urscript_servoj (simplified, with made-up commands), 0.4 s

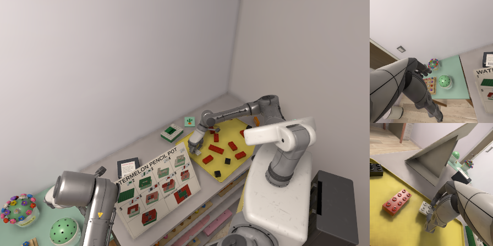R joints 8 76 -28 116 95 -49 -46, 466 -391 835, 0 0 -100, 36 93 0, 13, tips 16 29 122, 18 70 124, 7 47 77, -11 44 69. L joints 62 70 -29 124 71 -98 59, 607 295 1238, 0 0 -100, -100 0 0, 104, tips 9 10 133, 25 -112 135, 6 -113 135, -11 -113 131. Torso joints 762. Base. Camera 138 456 1913, 32 -66 -68, -91 -42 -1
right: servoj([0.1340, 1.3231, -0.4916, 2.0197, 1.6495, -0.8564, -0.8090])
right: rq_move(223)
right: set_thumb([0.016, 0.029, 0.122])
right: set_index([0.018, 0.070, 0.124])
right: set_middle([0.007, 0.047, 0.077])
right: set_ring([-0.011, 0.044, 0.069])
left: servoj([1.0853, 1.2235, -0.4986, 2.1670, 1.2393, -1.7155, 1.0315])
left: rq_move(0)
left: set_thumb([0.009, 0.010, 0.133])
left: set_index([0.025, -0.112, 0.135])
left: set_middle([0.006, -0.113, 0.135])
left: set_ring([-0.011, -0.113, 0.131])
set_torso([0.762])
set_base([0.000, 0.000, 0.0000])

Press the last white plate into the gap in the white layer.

right: servoj([0.1755, 1.3321, -0.4779, 1.9974, 1.5357, -0.8081, -0.5169])
right: rq_move(255)
right: set_thumb([0.017, 0.041, 0.119])
right: set_index([0.019, 0.060, 0.120])
right: set_middle([0.007, 0.047, 0.072])
right: set_ring([-0.011, 0.044, 0.064])
set_base([0.000, 0.000, -0.0001])
